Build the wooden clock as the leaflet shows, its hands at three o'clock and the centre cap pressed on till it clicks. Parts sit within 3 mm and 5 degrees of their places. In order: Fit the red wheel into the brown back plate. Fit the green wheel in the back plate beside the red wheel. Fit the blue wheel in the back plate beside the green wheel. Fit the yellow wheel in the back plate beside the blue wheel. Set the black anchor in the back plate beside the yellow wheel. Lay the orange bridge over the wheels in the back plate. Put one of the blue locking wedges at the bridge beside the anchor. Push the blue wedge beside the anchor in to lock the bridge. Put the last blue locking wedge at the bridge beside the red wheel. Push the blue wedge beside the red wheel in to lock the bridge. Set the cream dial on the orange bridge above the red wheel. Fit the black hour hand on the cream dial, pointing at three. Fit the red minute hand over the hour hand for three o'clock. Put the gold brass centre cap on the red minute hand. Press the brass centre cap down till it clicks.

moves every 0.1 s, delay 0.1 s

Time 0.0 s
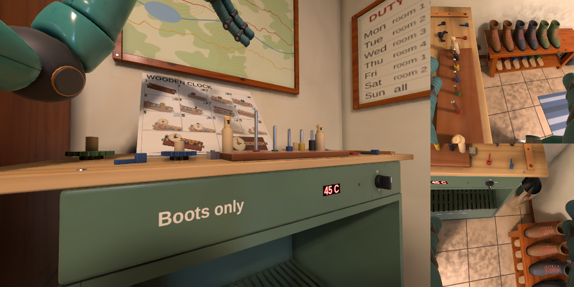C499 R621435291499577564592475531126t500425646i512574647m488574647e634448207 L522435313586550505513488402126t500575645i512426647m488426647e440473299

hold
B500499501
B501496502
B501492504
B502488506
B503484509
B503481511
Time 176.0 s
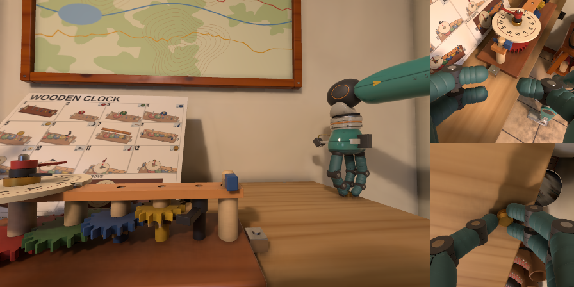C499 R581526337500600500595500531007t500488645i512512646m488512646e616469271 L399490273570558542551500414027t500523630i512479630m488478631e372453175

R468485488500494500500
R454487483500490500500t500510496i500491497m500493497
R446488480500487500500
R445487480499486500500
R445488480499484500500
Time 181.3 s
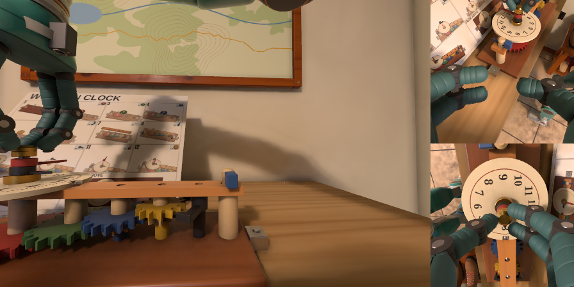C499 R447498289499600497495503600008t500488646i512512647m488512647e520455279 L399489273570558542551500414027t500523630i512479630m488478631e373453175

Rt500501499m500495500
Rt500500499i500499499m500495500
Rt500508496i500495497m500496498
Rt500509497m500498498
R500501500m500498498
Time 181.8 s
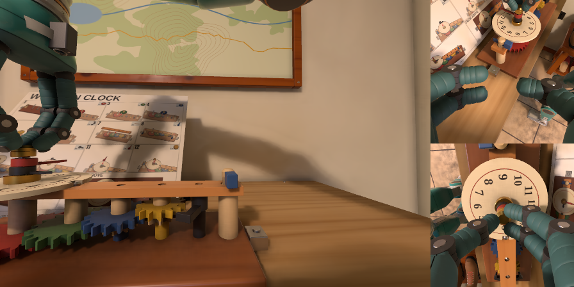C499 R447498289499600497495503600003t500489645i512510646m488509647e520455279 L399489273570558542551500414027t500523630i512479630m488478631e373453175

R500503500
R500506500 L500500500
R500509501
R500511501
R500513501
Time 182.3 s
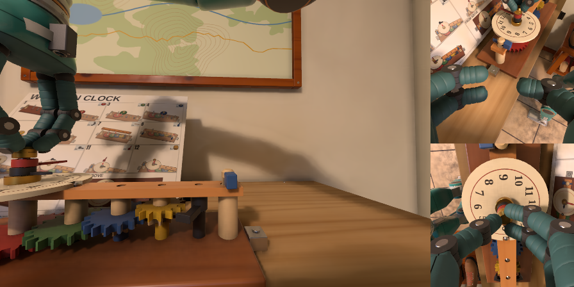C499 R446499289498600497494503600002t500491645i512510646m488509646e520455280 L399490273570558542551500414027t500523630i512479630m488478631e372453175

R500515501
hold
hold
R499507501
R499500501
R500499501t500502499i500498500m500499500
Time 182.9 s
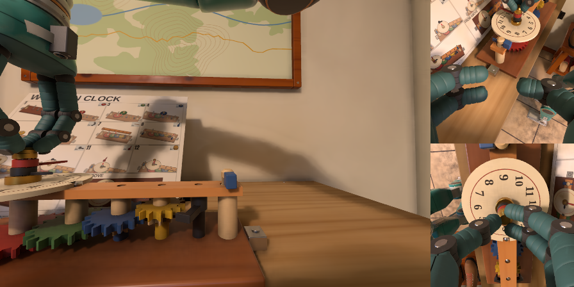C499 R446498289498600497495503600002t500491645i512511646m488510646e520455280 L399490273570558541551499414027t500523630i512479630m488478631e372453176

R500500501t500495500i500503500m500504500
Rt500491501i500507501m500508501
Rt500491501i500507501m500508501
hold
Rm500502500
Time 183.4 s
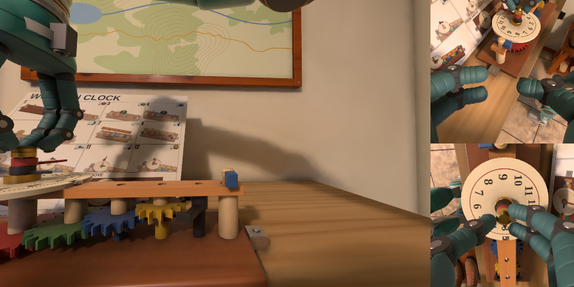C499 R447498289499600497495503600017t500482646i512516647m488516647e520455279 L399489273570558542551500414027t500523630i512479630m488478631e373453175

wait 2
Rt500501500
hold
R500501500
R500502500
R500503500
R500504500
hold
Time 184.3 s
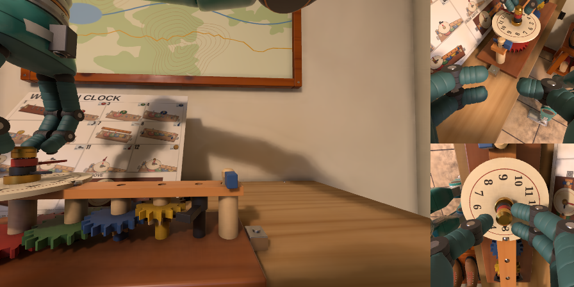C499 R447499289499600497495503600018t500482646i512517647m488517647e520455280 L399489273570558542551500414027t500523630i512479630m488478631e373453175

hold
Rt500505500i500495500m500496500
Rt500506500m500495500
Rt500506500i500494500m500495500
Rt500501500i500494500m500495500
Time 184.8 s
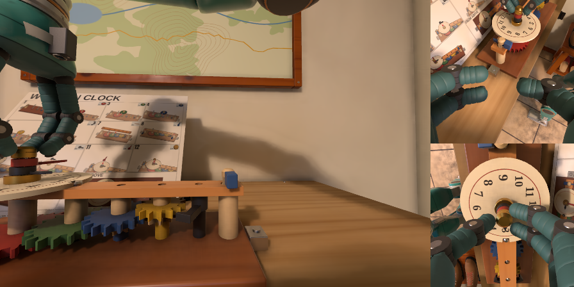C499 R447499289499600497495503600011t500486646i512514647m488514647e520455280 L399489273570558542551500414027t500523630i512479630m488478631e373453175

Ri500499499m500495500
Rt500504499i500497499m500499500
Rt500508497i500496498m500499499
Rt500507498
hold
R500499501t500505498m500498499
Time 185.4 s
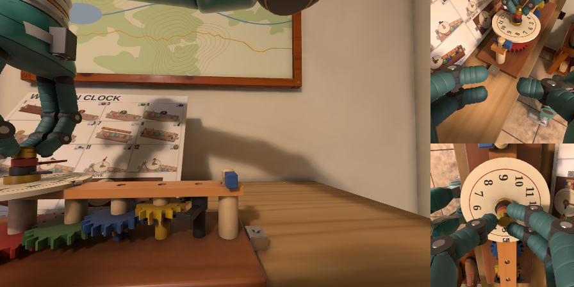C499 R447499289499600497495503600009t500487646i512513647m488512647e520455280 L399489273570558542551500414027t500523630i512479630m488478631e373453175

R500498501
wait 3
Rt500503499i500498499m500499500
Rt500499500i500501500m500501500
R500501500t500498500i500502500m500502500
R500501500t500497500i500503500m500503500
Rt500496500i500504500m500504500
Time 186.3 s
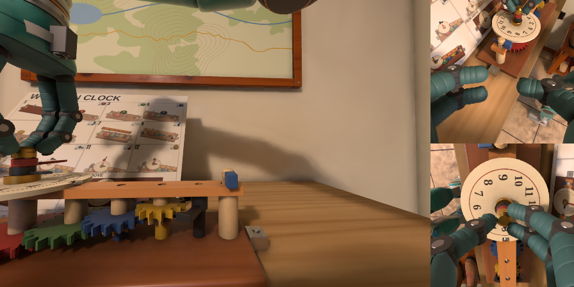C499 R447499289499600497495503600012t500485646i512514647m488513646e520455280 L399489273570558542551500414027t500523630i512479630m488478631e373453175

Rt500494500i500505500m500506500
Rt500496499m500504500
hold
Rm500501500
hold
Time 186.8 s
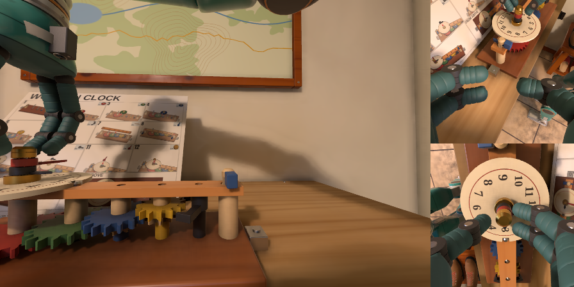C499 R447499289499600497495503600022t500480645i512519647m488519647e520455280 L399489273570558542551500414027t500523630i512479630m488478631e373453175

hold
Rt500501500
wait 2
R502488500501500502500
R505478499502500505500
R513479497503500511500
R520486496504500517500
R525489496505501520500
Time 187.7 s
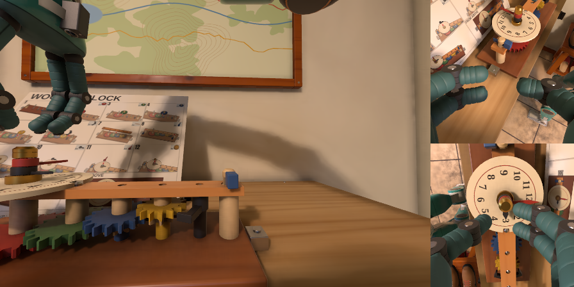C499 R451491288483598502495497600022t500480645i512519647m488519647e534453285 L399490273570558542551500414027t500523630i512479630m488478631e373453175

R527491495506501523500
R529493493506500526500
R531493492507499528500
R535493492508500530500
R536493491508500530500
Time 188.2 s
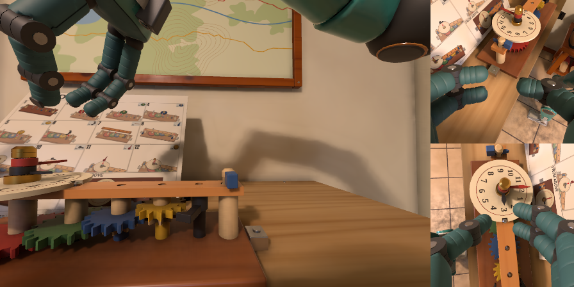C499 R465486286442581513500484599022t500480645i512519647m488519647e564461292 L399489273570558542551500414027t500523630i512479630m488478631e373453175

R532494491506499524500
R524496493504499515500
R512498497502499507500
hold
hold
